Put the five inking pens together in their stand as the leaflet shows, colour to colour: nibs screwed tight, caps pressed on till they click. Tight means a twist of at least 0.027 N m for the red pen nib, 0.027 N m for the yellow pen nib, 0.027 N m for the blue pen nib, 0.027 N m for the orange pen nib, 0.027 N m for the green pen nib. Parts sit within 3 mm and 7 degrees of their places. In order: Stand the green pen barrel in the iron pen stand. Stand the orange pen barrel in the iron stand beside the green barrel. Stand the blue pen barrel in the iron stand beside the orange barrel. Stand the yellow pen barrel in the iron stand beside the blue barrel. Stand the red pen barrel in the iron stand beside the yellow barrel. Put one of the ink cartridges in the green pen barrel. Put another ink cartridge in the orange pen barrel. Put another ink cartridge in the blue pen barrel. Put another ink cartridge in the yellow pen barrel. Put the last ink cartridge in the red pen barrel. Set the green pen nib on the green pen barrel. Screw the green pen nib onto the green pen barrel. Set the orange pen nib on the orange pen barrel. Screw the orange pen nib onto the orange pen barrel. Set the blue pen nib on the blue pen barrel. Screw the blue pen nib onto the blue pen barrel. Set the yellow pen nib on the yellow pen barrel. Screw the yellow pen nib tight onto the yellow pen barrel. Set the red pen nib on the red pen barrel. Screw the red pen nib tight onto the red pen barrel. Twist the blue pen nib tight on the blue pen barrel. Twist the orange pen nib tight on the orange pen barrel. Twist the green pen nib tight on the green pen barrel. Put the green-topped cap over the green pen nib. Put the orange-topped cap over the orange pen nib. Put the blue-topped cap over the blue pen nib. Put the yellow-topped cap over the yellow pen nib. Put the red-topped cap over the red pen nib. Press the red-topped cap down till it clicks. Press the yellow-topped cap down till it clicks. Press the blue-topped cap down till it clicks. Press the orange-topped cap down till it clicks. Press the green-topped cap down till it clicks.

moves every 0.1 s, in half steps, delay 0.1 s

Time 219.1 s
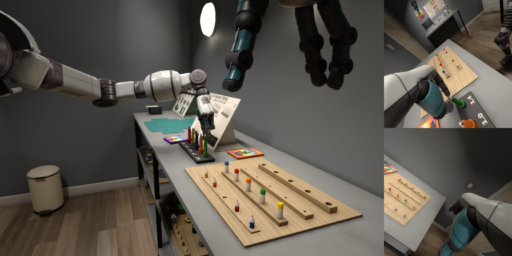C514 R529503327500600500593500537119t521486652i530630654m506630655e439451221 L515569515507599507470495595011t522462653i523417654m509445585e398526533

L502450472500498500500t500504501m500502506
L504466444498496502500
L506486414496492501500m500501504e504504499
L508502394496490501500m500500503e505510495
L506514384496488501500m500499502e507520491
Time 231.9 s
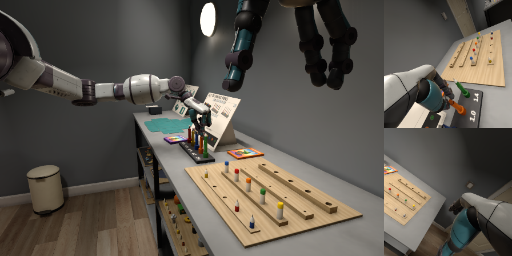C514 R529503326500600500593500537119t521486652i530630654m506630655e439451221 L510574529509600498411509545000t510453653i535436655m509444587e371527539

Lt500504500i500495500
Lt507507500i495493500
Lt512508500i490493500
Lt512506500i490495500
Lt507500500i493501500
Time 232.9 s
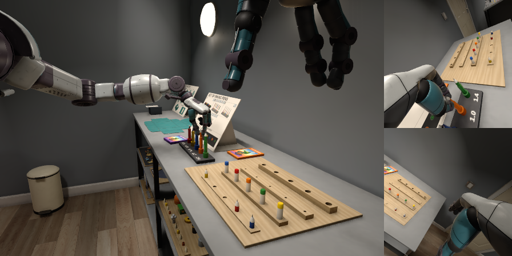C514 R528503326500600500593500537119t521486652i530630654m506630655e439451221 L510574529509600498411509545000t522458653i525431655m509444587e371527539

Lt499488497i503511496
Lt499487497i504512496
Lt498487497i504512496
Lt499486497i503513496
hold
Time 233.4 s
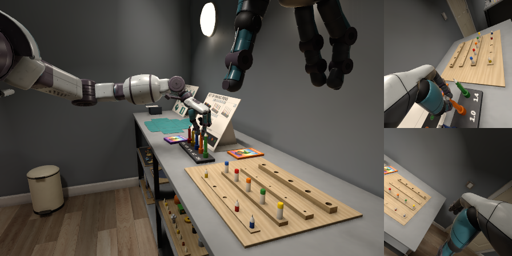C514 R528503326500600500593500537119t521486652i530630654m506630655e439451221 L510574529509600498411509545000t516455653i530433655m509444587e371527539

Lt502487498i501513496
Lt498497500i502503500
Lt497499500i504500500
Lt496501500i504498500
Lt498503500i502497500
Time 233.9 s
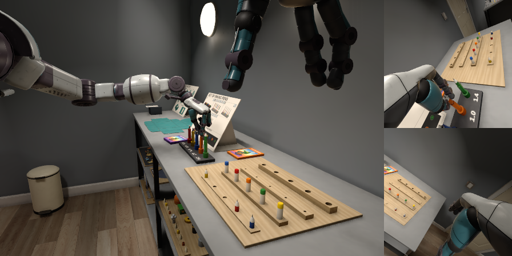C514 R528503326500600500593500537119t521486652i530630654m506630655e439451221 L510574529509600498411509545000t510453653i536435655m509444587e371527539

Lt503506500i497494500
Lt509508500i491493500
Lt513506500i489494500
Lt510502500i492498500
Lt506496499i497505499
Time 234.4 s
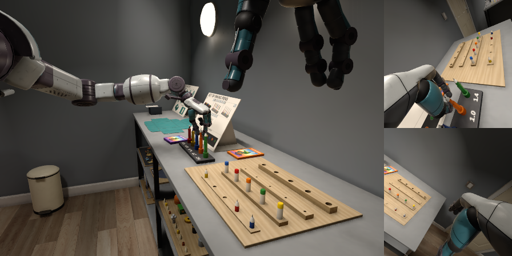C514 R529503326500600500593500537119t521486652i530630654m506630655e439451221 L510574529509600498411509545005t522461653i525427655m509444587e371527539

Lt502489498i500511498
Lt501487497i501513497
Lt498489498
Li502511496
Lt498489497i503512496
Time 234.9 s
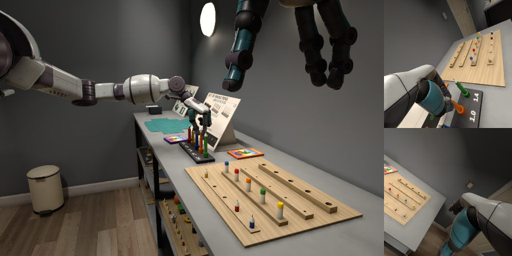C514 R528503326500600500593500537119t521486652i530630654m506630655e439451221 L510574529509600498411509545000t521458653i524431655m509444587e371527539

Lt499488497i504512496
Lt498487497i504512496
Lt499486497i504512496
Lt499486497i502513496
Lt501487498i501513497
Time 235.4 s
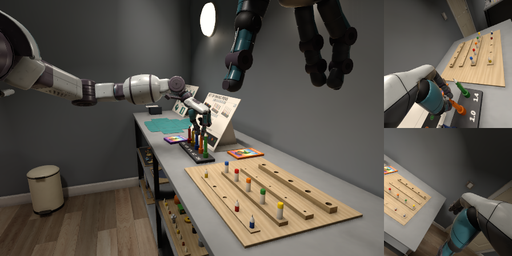C514 R528503326500600500593500537119t521486652i530630654m506630655e439451221 L510574529509600498411509545000t515454653i531434655m509444587e371527539

Lt503488498
Lt498499500i503501499
Lt495501500i504498500
Lt496502500i504496500
Lt501504500i500492501
